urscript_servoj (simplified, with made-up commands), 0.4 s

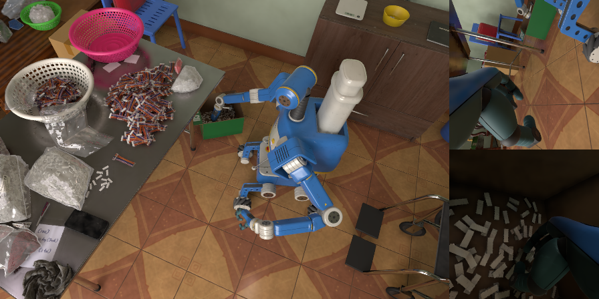R joints 22 36 -18 32 73 -46 -97, 489 -483 40, -1 -36 -93, 51 80 -32, 12, tips 17 27 107, 17 64 109, 7 45 64. L joints -49 38 35 125 -78 59 77, 287 428 362, 53 10 -84, -38 91 -14, 20, tips 17 -22 106, 17 -72 108, 6 -43 74. Torso joints 104. Base. Camera 373 980 1947, 1 -53 -85, -100 -9 4
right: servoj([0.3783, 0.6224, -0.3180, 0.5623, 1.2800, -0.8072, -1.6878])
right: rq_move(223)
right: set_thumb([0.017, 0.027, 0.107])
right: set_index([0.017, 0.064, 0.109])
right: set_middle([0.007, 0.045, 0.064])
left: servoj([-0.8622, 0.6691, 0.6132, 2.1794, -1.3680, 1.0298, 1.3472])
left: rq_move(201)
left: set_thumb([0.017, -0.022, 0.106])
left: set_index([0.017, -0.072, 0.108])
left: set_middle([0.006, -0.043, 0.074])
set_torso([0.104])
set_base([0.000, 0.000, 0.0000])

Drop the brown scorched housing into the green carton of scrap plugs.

right: servoj([0.3807, 0.6200, -0.3185, 0.5564, 1.2789, -0.8039, -1.6904])
right: rq_move(231)
right: set_thumb([0.016, 0.028, 0.106])
right: set_index([0.018, 0.061, 0.107])
set_base([0.000, 0.000, 0.0003])
